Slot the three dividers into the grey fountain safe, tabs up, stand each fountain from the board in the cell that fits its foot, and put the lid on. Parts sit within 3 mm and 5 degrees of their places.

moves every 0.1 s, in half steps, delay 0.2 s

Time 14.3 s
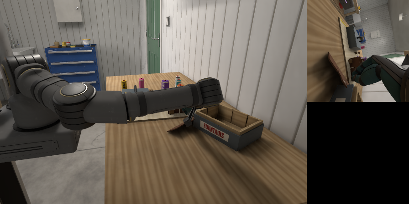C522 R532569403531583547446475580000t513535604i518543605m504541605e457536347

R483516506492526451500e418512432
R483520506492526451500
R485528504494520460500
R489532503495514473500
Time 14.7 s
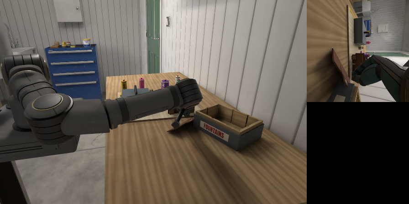C522 R530571403554575538453490587000t513535604i518543605m504541605e448539338

R494526503498508484500
hold
hold
hold
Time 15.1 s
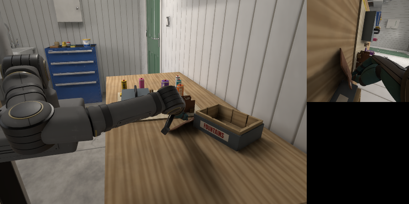C522 R529575404568566531459499591000t513535604i518543605m504541605e439541333

hold
R496482499t500501500i500499500m500501500
R491464497499500501500t500496500i500505500m500507500
R487444496496506501500t500490501i500511501m500512501
R487438496494514503500t500488501i500512500m500512500
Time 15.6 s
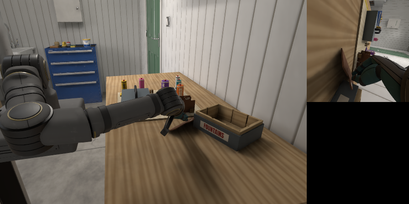C522 R529575404569566531459499591000t513534604i518543605m504541605e439541332

R491450494487538507500i500509500m500510500
R497466494482556510500e489374489
R501482496480564514500e497356503
R503490497485558513500e505358521
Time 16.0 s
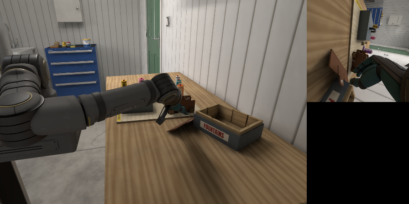C522 R527566403569568524466501594018t512524605i518555605m503554605e437533330

R504494499487552513500e510364538
R506496497487550513500
R507498496486562517500
R511496491483576523500e531368603
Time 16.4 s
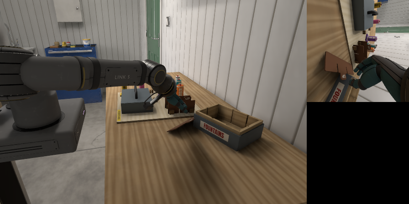C522 R527564401567574494498510599022t513522605i518557605m503557605e437511332

R514494491485588527500e540398605
R518490490488594530500
R518492487491596530500
R520492486493596533500
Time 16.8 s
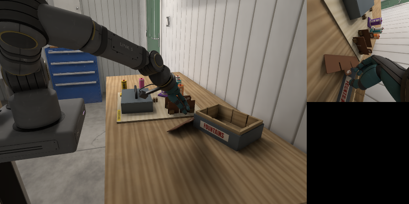C522 R528565399551579465532520593022t513522605i518557605m503557605e442490346

R518494484498596534500e559514566
R517496483502596535500e560530558
R517498480505596535500e559542551
R517498480509594534500e554546547
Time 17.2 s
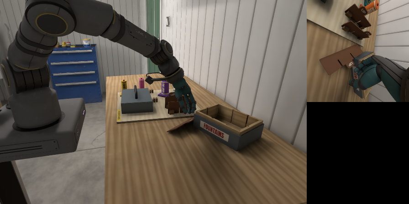C522 R530563396512583445569533564022t513522605i518557605m503557605e450487358

R517500480515594531500e550550540
R517502480520592528500e544552532
R517506480523594525500e539556526
R517510483527592524500
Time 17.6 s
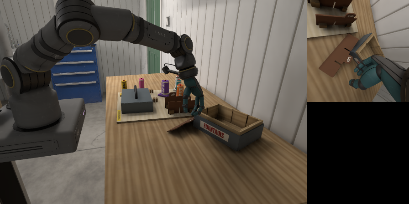C522 R531563393468583455586546524022t513522605i518557605m503557605e459494366

R517514486529594522500
R517518488529592519500
R517520494530592518500
R516524498529592517500
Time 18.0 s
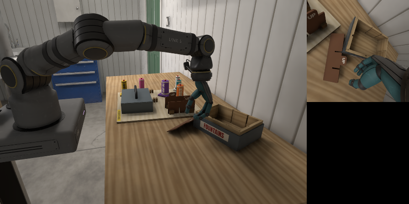C522 R533564391442581490581557488022t513522605i518557605m503557605e465503370

R516526501530588515500
R514526503527582512500
R511522503524566507500
R507518504518550504500
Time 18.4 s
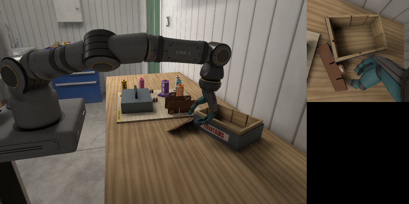C522 R535568392441573534562568461022t513522605i518557605m503557605e468511372

R503510503511530500500
hold
hold
hold
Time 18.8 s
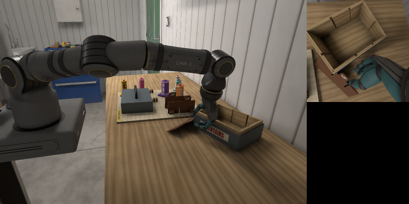C522 R537571394453566559545575452022t513522605i518557605m503557605e468513368

hold
R495508511e503506494
R490518521501500501500
R486524531
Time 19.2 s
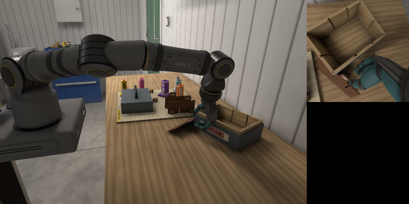C522 R537571394455565561544575452022t513522605i518557605m503557605e467512367

R488524533
R489522531
R492518526
R495512517
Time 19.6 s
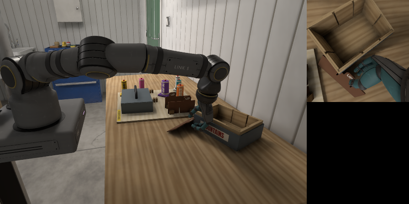C522 R536574399455565561544576452022t513522605i518557605m503557605e467513366

R497506509
hold
hold
hold
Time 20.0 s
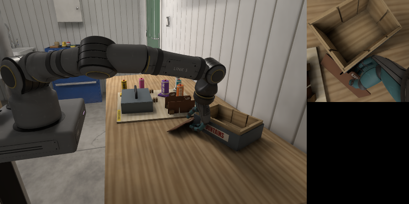C522 R535577401455565561544576452022t513522605i518557605m503557605e467513366

Rt500505500i500498500m500497500
Rt500507500i500496500m500495500
Ri500496500m500495500
Rt500506499i500496500m500495500
Rt500506500i500496500m500495500
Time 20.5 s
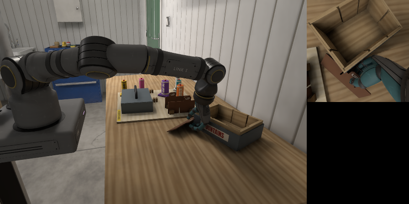C522 R535577401455565561544576452014t513527605i518554605m503553605e467513366

Rt500505500i500496500m500495500
Rt500504500i500495500m500495500
Rt500501500i500495500m500495500
R500498500499500499500i500495500m500495500
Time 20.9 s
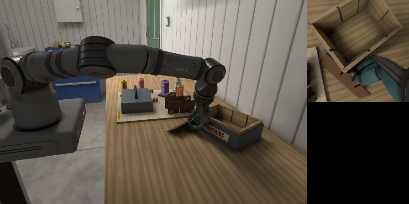C522 R535577401455565561544576452004t513532605i518549605m503547605e467513366

R497488503493500493500i500495500m500500499
R494478506486500486500t501506498i500498499m500499499
R490466510478500479500t501511496i500497498m500498498
R487458513473498474500t501511496m500497499
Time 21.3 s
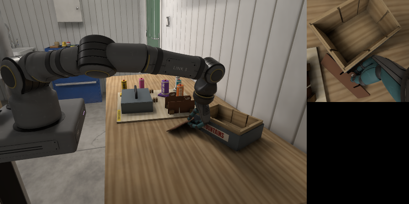C522 R535576402456567560545574451001t513531605i518545606m503545606e467513366

R486440514467494468500i499496498
R488426516463492464500i499494498m500496499e459408511
R488412516461490462500t500508498e454406519
R488406519460488461500e449410526
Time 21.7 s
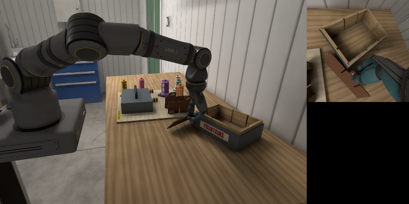C522 R533569403466581548556559441000t513534604i518546605m503545606e463501364

R486404517461486460500e445412533
R489406517463482458500e443418533
R502416510465472458500e445434525
R518430501471458461500
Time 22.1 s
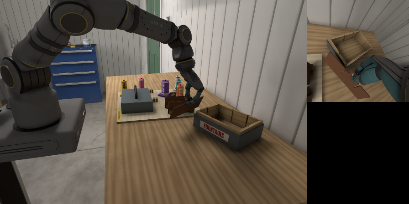C522 R532555405483595527570531435000t513534605i518545605m503544606e455486368

R539454488481444471500
R553476479488432480500
R563494472496428487500
R567500471498424490500
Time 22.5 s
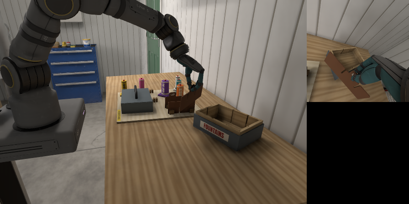C522 R535545405498599510587506451000t513534605i518545605m503544606e447478371

R569502469500424492500e527564435
R569502469500424492500e536580434
R569504466501424490500e542594440
R569504466501426490500e547604457
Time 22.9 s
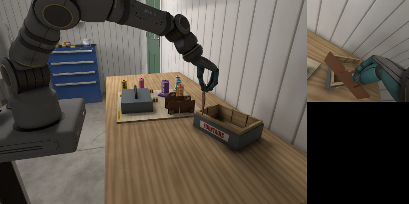C522 R546545400500600508600501490000t513534605i518545605m503544606e450483363

R567504468503426491500
R563504469503430491500
R553506474504440493500
R539506480503454494500
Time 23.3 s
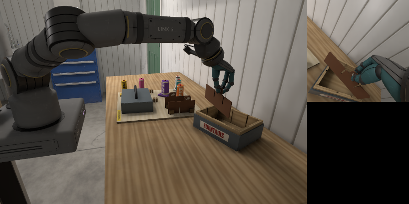C522 R557545395501600509595496530000t513534605i518545605m503544606e457499355

R524504487501472496500
R511502494
hold
hold
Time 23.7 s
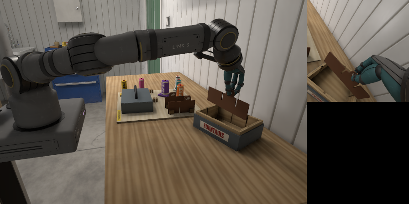C522 R563546392501599511585493553000t513534605i518545605m503544606e464510361

hold
R504506501500496500500
R507512504500492503500
R511518505499488504500
R513522507500486506500
R513522504499488504500e531528603
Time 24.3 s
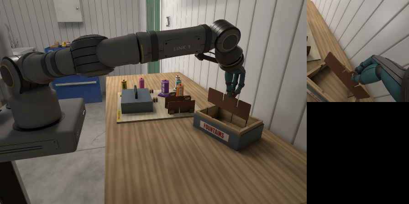C522 R564546392501599511583493555000t513534605i518545605m503544606e466512363

R506522506499490504500t499509497i500495498e526528611
R501518504e515518570
R500512503e504508515
R501512499e497504483
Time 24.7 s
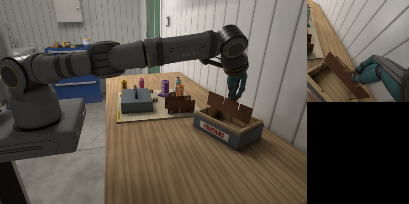C522 R566550393497599511579495561000t513534605i518545605m503544606e471516377

R501510496499500499500e498500479
R503506497497500497500e495500470
R501504499496500496500
R499504501496500496500
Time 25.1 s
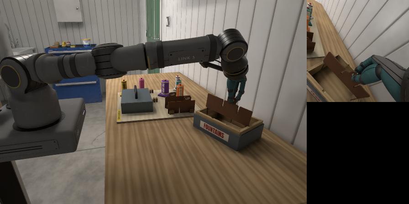C522 R566553393497599510579496562000t512534605i518545605m503545606e471517378

R499504501496500496500
hold
R499502501
R499500501499500499500
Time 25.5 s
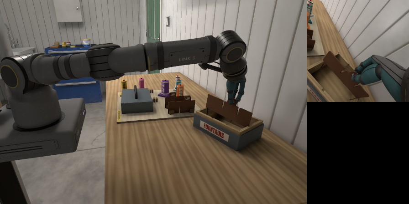C522 R566554393499600508579496562000t512534605i518545605m503545606e470517372

hold
R500498500
hold
R500494500
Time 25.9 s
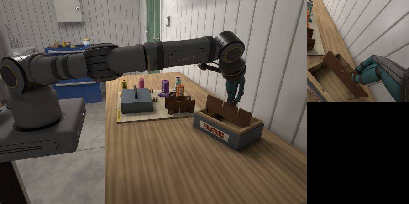C522 R566554394500600507579496562000t512534605i518545605m503545606e469516370

R500486500
R500476500
R500472500
R500476500
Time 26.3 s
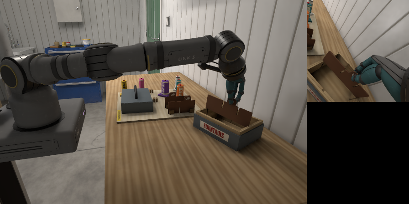C522 R566553394500600506579496562000t512534605i518545605m503545606e469516370

hold
R499492499
hold
hold
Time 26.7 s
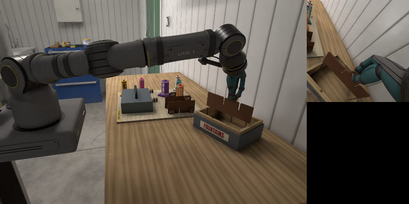C522 R566550394500600507579496562000t512534605i518545605m503545606e469515372

R500498500
hold
hold
hold
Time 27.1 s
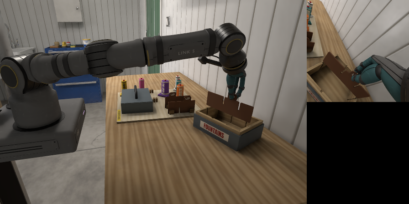C522 R566549394500600506579496562000t512534605i518545605m503545606e469515372

R501504496503504503500
R503508494504508504500
R503514494
R503514497
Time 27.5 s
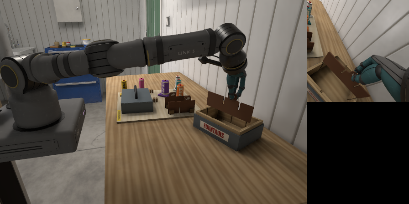C522 R566550393500600507579496561000t512534605i518545605m503545606e469515372

R501514499
R501512499
R500510500499500499500
R500508500496500496500
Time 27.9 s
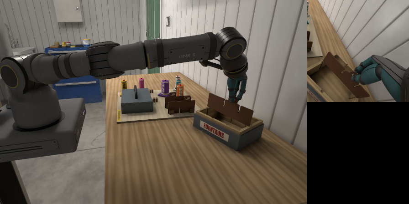C522 R566552393498600508581496559000t512534605i518545605m503545606e470516373

R499508501494500494500
R496506501494500494500
hold
hold
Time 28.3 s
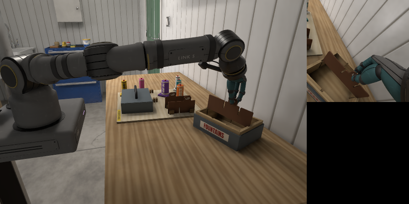C522 R566553393500600506581496559000t512534605i518545605m503545606e469516370

R500500500t501509497m501496497
hold
hold
hold
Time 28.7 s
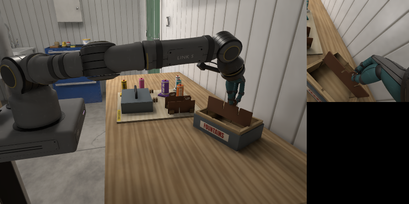C522 R566554393501600505581496559000t512534605i518545605m503545605e468515367

R499510501497500500500
R499520501
R499530501
R499534501497500500500
R499536501
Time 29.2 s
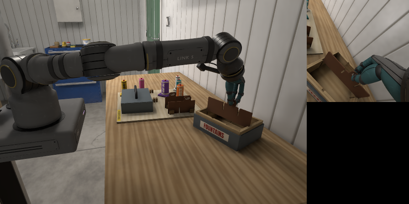C522 R566555393501600504581496559000t513534605i518545605m504545605e468516367

R500538500
R500536500
R500534500
R500528500
